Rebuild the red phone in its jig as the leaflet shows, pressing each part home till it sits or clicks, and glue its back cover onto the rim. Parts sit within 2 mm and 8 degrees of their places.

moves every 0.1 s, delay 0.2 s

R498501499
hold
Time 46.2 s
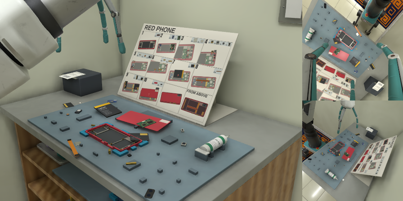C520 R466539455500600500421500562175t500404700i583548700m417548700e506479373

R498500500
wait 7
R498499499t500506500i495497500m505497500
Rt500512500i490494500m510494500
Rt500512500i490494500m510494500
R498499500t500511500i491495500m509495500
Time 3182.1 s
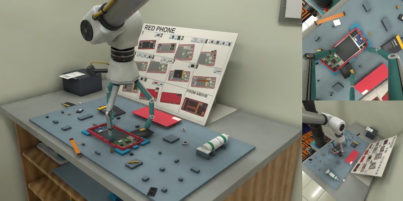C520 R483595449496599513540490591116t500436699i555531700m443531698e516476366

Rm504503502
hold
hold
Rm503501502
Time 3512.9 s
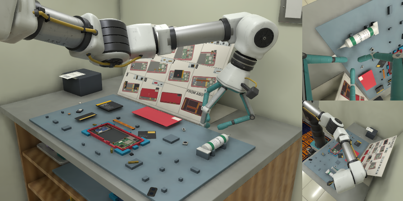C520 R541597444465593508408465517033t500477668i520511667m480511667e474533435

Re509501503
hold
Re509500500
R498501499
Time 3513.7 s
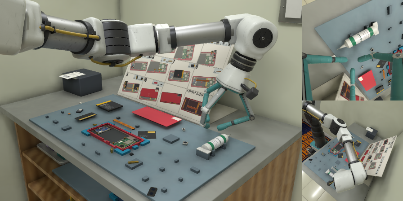C520 R541598444465593508408464517033t500477668i520511667m480511667e474533440

hold
R501503502
R503505504
R506507507500500501500
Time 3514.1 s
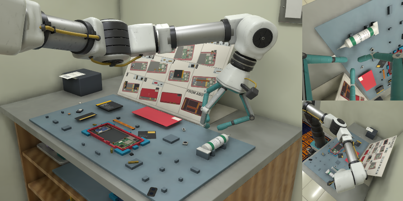C520 R541598444465593507408464517033t500477668i520511667m480511667e474533440

R507508508
R508509509
R508509509500499501500
R507508508
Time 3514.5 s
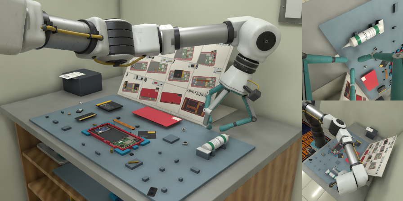C520 R544600446464593507409463517033t500477668i520511667m480511667e477533438

R505507506
hold
R500502501
hold
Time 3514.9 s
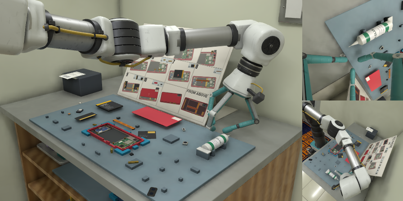C520 R546603449463593507409462516033t500477668i520511667m480511667e481532436

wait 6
R497500499
hold
hold
hold
hold
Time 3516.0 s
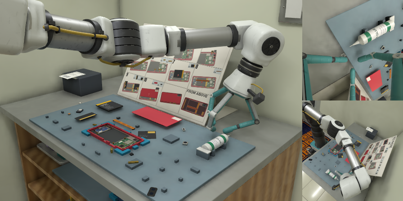C520 R547603449463593507409463516033t500477668i520511667m480511667e481532436

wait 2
R499503499
R499505500
R498507500
R498506500
R500504498
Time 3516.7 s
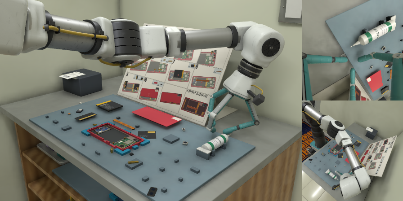C520 R547604449463593507409463516033t500477668i520511667m480511667e481533436

R503502497
R505501496
R506500497t500499500
R506500499t500498500
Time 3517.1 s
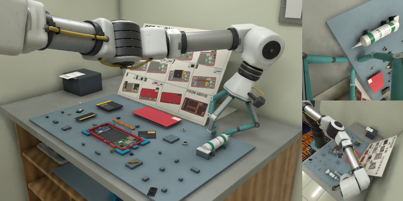C520 R547605449463593507409463516032t500478667i520511667m480511667e482533435

R506500501
R506500501t500498501
R506500501
R506500501
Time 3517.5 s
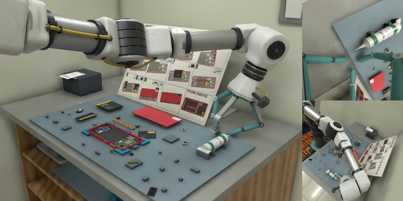C520 R550605449463593507409463516033t500477667i520511667m480511667e485533433

R506500501
R506500501
R506500501
R505500501
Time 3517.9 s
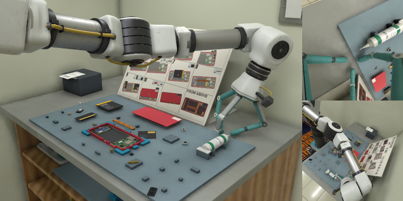C520 R553605450463593507409463516033t500477667i520511667m480511667e488531431

R504500501
R502500500
Rt500498501
hold
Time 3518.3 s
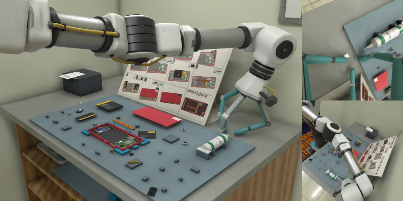C520 R555605450463593507409463517033t500477667i520511667m480511667e491530429

hold
hold
R497497499t500498501
R497493500
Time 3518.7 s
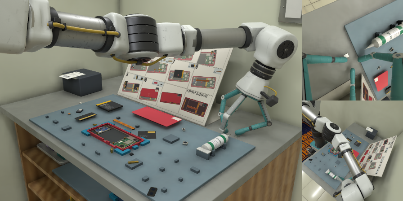C520 R556605451463593507409463516033t500477667i520511667m480511667e492530428

R495489501
R494488502t500501500
R494491502
hold
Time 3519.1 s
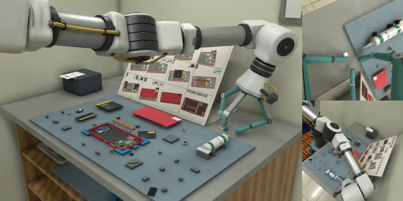C520 R555603451463593507409463517035t500475668i520511667m480511667e491529429

Rt500501499
hold
hold
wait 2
R498500498498504499500t500505500i496498500m504498500
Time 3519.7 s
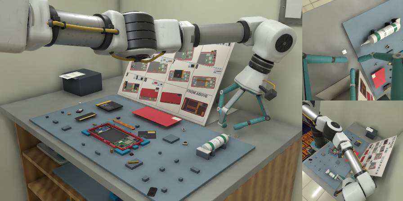C520 R554601452463593507409463516033t500477667i520511667m480511667e490528430

R499500498496508498500
R501499497493515496500t500504500i496498500m504498500
R502499496491522493500t500502499i497498499m503498499
R503499495490527492500t500501500i499499500m501499500
R503499495490530491500e491503507
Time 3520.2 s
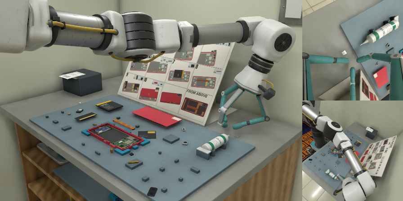C520 R555601451465594506410465525024t500482667i516509667m484509667e489529431

R504499495490531491500t500500501e492503506
R505499495490532490500e491502507
R504499495491532490500
R504500495492532490500
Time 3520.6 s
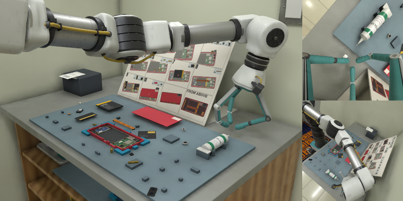C520 R558601450476597505420477556022t500483667i515508667m485508667e483530435

R504500495494531490500
R504500495495530490500
R503500495496527491500
R501500496497522493500
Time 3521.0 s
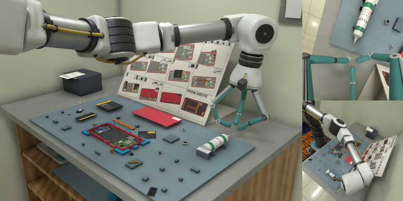C520 R561601448489599502445492583022t500483668i515508667m485508667e477532439

R501499497498516495500
R500499498499510496500
hold
R499500499500503499500
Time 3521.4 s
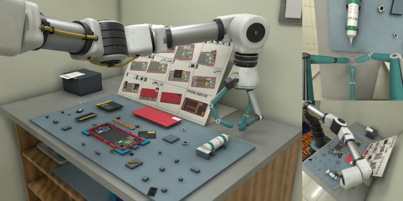C520 R562601447498600500469499595022t500483668i515508667m485508667e472534441

R498500500500501500500
hold
hold
R498500499
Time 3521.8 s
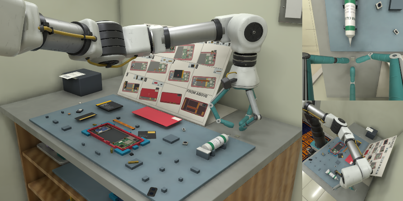C520 R563601447500600500474500597022t500483668i515508667m485508667e471535441

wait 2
R498506500498500499500
R498512500496500499500
R498516500495500498500
R499515500496500499500
R499512500
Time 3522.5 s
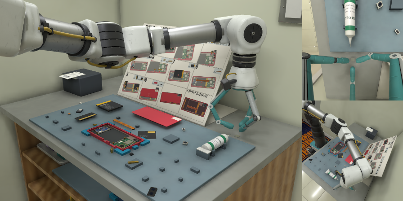C520 R563603447500600498474502597022t500483668i515508667m485508667e471536441

R499510499
hold
hold
hold
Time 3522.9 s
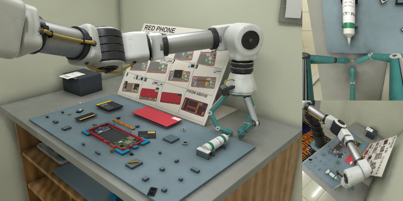C520 R563607447501600495474505596022t500483668i515508667m485508667e471538440

Rt500503500i498499500m502499500
Rt500505500i496498500m504498500
R498500500t500505500
Rt500505500i496498500m504498500
Rt500505500i496498500m504498500
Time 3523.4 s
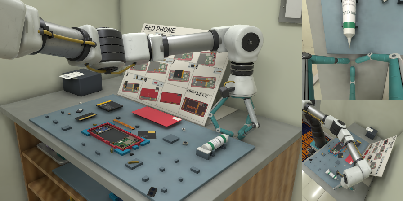C520 R563608446501600495474505596017t500486667i513507667m487507667e471539440

Rt500505500i496498500m504498500
Rt500505500i500501500m499500500
Rt500502498i497498498m502498498
Rt500504497i494496496m506496496
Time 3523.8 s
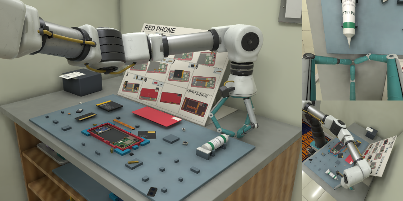C520 R563608446501600495474505596010t500491668i510506668m490506668e471538440

Rt500503497
Rm506497497
Ri494496497
hold
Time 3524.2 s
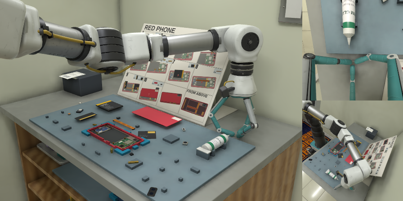C520 R563608446501600495474505596010t500491667i511506668m489506667e471539440

hold
R498499499
R498498499
R498495499
R499492499
R499490500
R499490499m506498497
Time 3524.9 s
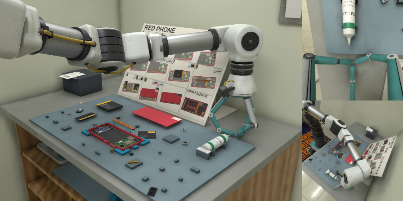C520 R563607446501600495474505596010t500491667i511506668m489506667e471538440

R498491499e508493497
R498492499
hold
hold
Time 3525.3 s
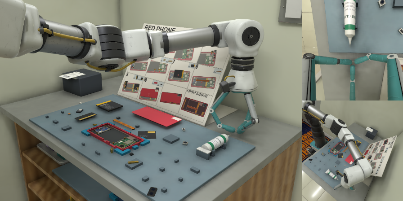C520 R563604446501600495474505596010t500491667i511506668m489506667e471537441

hold
hold
R499496500
R499490500500500499500t500503498m507499497e509498490
R499483500e510494487
